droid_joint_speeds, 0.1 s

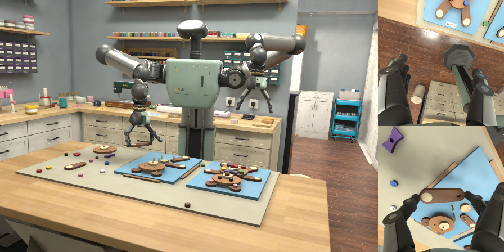R joints 109 31 -115 104 -71 12 30, 521 -152 959, 0 1 -100, -66 75 0, 91, tips 0 -53 145, 23 104 128, 0 55 146, -23 96 135. L joints 167 60 -145 130 -84 34 -125, 372 351 1133, 0 0 -100, 0 -100 0, 126, tips 0 76 145, 23 -74 147, 0 -74 147, -23 -74 147. Torso joints 744. Base. Camera 1864 349 1324, -96 -20 -19, -21 98 4

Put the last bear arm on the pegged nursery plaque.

[0.01, -0.31, -0.11, -0.29, 0.13, 0.10, 1.41, 0.40, 0.000, 0.000, 0.000, 0.000, 0.000, 0.000, 0.000, 0.000, 0.000, 0.000, 0.000, 0.000, 0.00, 0.02, -0.01, 0.01, 0.00, -0.02, 0.00, 0.00, 0.000, 0.000, 0.000, 0.000, 0.000, 0.000, 0.000, 0.000, 0.000, 0.000, 0.000, 0.000, 0.006, 0.000, 0.000, 0.00]
